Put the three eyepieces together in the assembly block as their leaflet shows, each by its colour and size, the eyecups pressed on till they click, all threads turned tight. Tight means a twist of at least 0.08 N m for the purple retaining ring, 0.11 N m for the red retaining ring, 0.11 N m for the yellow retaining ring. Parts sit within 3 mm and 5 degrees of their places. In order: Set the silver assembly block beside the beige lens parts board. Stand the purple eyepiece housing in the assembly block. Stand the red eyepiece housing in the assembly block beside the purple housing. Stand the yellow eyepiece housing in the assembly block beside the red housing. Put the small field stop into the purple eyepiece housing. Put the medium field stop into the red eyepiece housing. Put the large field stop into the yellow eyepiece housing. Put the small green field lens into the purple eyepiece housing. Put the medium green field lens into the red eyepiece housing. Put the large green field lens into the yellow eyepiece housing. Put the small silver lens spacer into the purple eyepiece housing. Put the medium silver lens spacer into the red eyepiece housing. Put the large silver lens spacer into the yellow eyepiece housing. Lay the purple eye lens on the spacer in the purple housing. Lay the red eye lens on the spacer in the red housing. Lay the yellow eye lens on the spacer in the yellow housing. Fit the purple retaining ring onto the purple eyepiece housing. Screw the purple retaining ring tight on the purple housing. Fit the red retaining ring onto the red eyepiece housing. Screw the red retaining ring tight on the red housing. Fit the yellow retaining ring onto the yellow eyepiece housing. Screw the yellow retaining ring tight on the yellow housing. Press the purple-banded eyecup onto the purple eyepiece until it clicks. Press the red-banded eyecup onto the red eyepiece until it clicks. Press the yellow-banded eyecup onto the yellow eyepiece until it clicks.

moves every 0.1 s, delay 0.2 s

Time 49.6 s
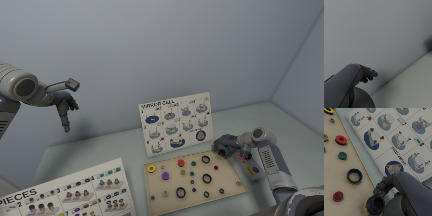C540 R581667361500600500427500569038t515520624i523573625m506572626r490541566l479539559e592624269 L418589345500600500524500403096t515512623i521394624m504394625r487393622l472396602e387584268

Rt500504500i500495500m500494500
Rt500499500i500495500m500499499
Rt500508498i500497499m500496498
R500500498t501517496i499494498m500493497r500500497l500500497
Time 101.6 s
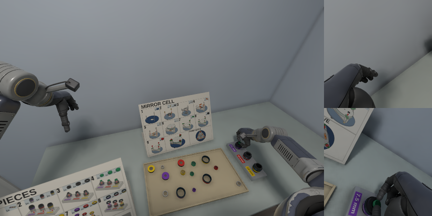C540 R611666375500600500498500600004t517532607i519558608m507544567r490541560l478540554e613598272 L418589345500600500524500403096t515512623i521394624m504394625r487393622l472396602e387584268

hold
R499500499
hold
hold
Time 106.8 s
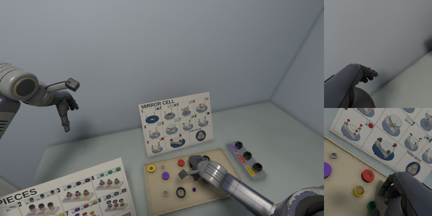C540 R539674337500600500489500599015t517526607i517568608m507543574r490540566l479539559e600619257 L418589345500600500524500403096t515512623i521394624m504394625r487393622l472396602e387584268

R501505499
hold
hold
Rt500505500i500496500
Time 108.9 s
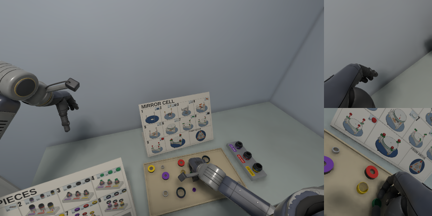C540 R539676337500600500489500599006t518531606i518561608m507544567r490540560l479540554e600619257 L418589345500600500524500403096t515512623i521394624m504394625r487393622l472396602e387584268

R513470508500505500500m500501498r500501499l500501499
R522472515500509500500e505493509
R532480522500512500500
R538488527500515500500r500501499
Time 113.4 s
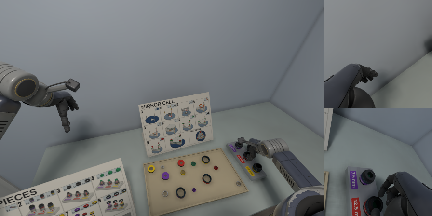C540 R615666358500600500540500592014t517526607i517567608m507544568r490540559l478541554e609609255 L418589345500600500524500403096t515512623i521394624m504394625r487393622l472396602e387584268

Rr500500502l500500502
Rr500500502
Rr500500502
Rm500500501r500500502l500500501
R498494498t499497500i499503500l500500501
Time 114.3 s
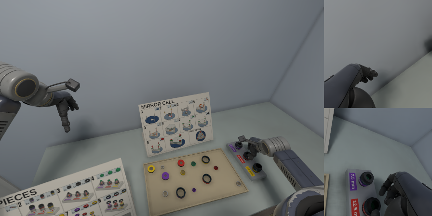C540 R612661358500600500540500592018t517523606i517570608m507543574r490540566l478540559e610608255 L418589345500600500524500403096t515512623i521394624m504394625r487393622l472396602e387584268

R453492494e493509505
R450498494e491512508
R450499494e490512510
R450499494e489512513
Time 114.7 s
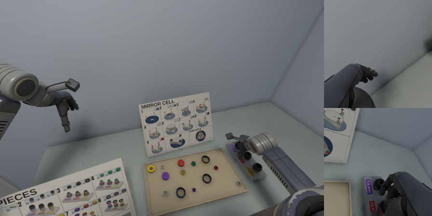C540 R593657356501600500540500592019t517523606i517570608m507543574r490540566l479539559e608611256 L418589345500600500524500403096t515512623i521394624m504394625r487393622l472396602e387584268

R451499494e487513515
R451500494e486512518
R451500494e486511520
R451500494e484511522
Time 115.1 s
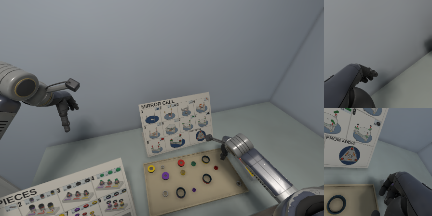C540 R571657353500600500540500592019t517523606i517570608m507543574r490540566l479539559e602617262 L418589345500600500524500403096t515512623i521394624m504394625r487393622l472396602e387584268

R451502494e481511523
R455508495e481510520
R463517495e482510514
R475523496
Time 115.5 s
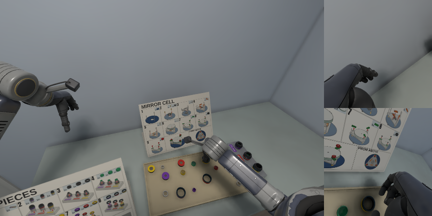C540 R550658351500600500540500592019t517523606i517570608m507543574r490540566l479539559e595621271 L418589345500600500524500403096t515512623i521394624m504394625r487393622l472396602e387584268

R487525498
R495523499
R499518498
R500511498
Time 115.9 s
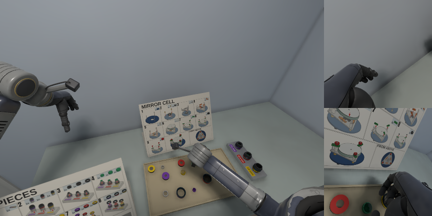C540 R543669350501600499540500592019t517523606i517570608m507543574r490540566l479539559e590625272 L418589345500600500524500403096t515512623i521394624m504394625r487393622l472396602e387584268

R500505499
hold
R501499499
hold
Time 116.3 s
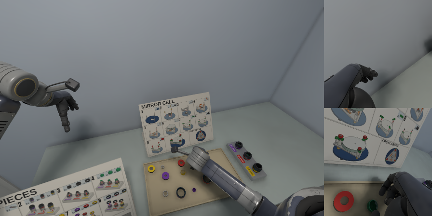C540 R542672350500600500540500592019t517523606i517570608m507543574r490540566l479539559e589626271 L418589345500600500524500403096t515512623i521394624m504394625r487393622l472396602e387584268

R501503499
R502510500501500501500
R501513500e500500498
R500511499
R501507499
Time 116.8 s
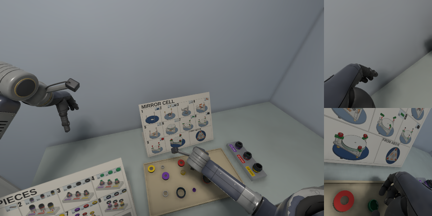C540 R543675350500600500540500592019t517523606i517570608m507543574r490540566l479539559e589626270 L418589345500600500524500403096t515512623i521394624m504394625r487393622l472396602e387584268

R500503499
hold
hold
hold
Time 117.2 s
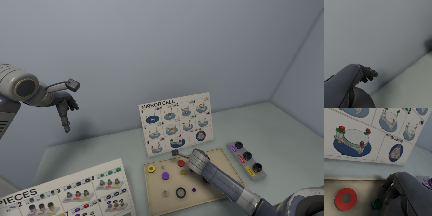C540 R543678350499600500540500592019t517523606i517570608m507543574r490540566l479539559e589626269 L418589345500600500524500403096t515512623i521394624m504394625r487393622l472396602e387584268

hold
hold
R502500499
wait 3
Rt501505500i501495500
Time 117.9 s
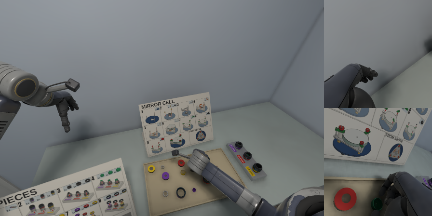C540 R543678350500600500540500592019t517523606i517570608m507543574r490540566l479539559e589626269 L418589345500600500524500403096t515512623i521394624m504394625r487393622l472396602e387584268

hold
Ri501495500
Rt500502500i500495500
Ri500495500
Rt500502500i500495500
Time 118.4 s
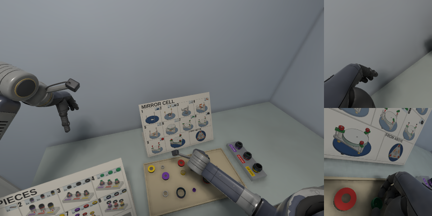C540 R543678350500600500540500592011t517528606i518565608m507543574r490540566l479539559e589626269 L418589345500600500524500403096t515512623i521394624m504394625r487393622l472396602e387584268

Rt500499499i500499499
Rt500502499i501497498m500500498r500500498l500500498
Rt500502498m500500497r500500497
Rt501505498i501495498m500500497l501500497
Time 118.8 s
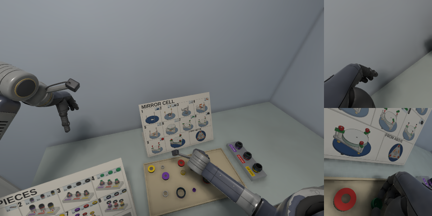C540 R543678350500600500540500592010t517528606i518562608m507543574r490540566l479539559e589626269 L418589345500600500524500403096t515512623i521394624m504394625r487393622l472396602e387584268

Rt500502499i500496499m500500497r500500497
Ri500497499m500500497r500500497l500500498
Rm500500497r500501498l500501498
R500497499
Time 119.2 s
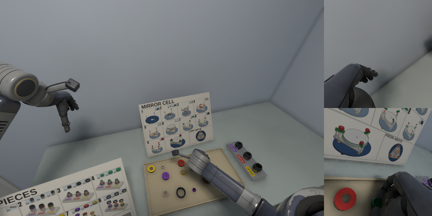C540 R543678350500600500540500592009t518529607i518563608m507544570r490540562l479539556e589626269 L418589345500600500524500403096t515512623i521394624m504394625r487393622l472396602e387584268

R500491499
R501483499
R502477498
R507472498500502500500
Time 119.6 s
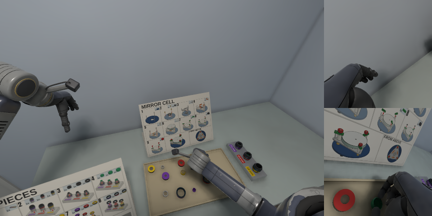C540 R543674350500600500540500592009t518529607i518563608m507544568r491541561l479540555e589626269 L418589345500600500524500403096t515512623i521394624m504394625r487393622l472396602e387584268

R516469497500506500500e508494504
R527473496500509500500
R539483494500512500500
R547492493500515500500
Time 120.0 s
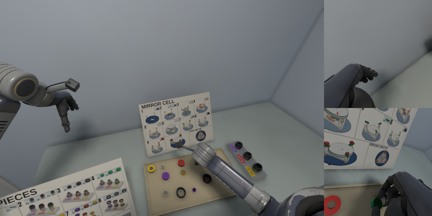C540 R550662349499600501547500588009t518529607i518563608m507544568r491541561l479540555e593623269 L418589345500600500524500403096t515512623i521394624m504394625r487393622l472396602e388584268

R549497493500516500500e507498483
R549499492499516499500e507497485
R549500492499516499500e506497486
R549500493500517500500e504498487
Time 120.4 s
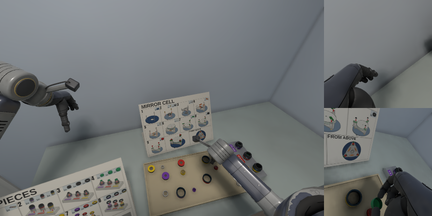C540 R571660347500600500566500575009t518529607i518563608m507544568r491541561l479540555e596623261 L418589345500600500524500403096t515512623i521394624m504394625r487393622l472396602e387584268

R550499493500517500500e504498489
R549499493500516500500e504497491
R549500493500516499500e504497494
R547500493500515499500e504496497
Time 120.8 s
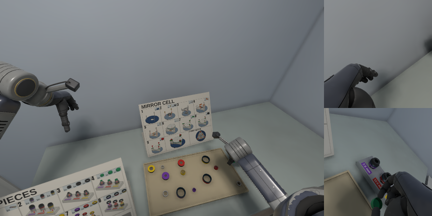C540 R593660344499600500583501556009t518529607i518563608m507544568r491541561l479540555e598622255 L418589345500600500524500403096t515512623i521394624m504394625r487393622l472396602e387584268

R543500493500514500500e505496499
R537500494500513500500e504497500
R531501495500511499500e503497501
R523503496500508499500e502498501
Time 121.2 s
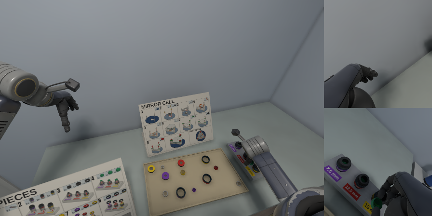C540 R612660342499600500593501536009t518529607i518563608m507544568r491541561l479540555e599620254 L418589345500600500524500403096t515512623i521394624m504394625r487393622l472396602e387584268

R514506497e501500501
R507506498500502500500e500501500
Re500500501
hold
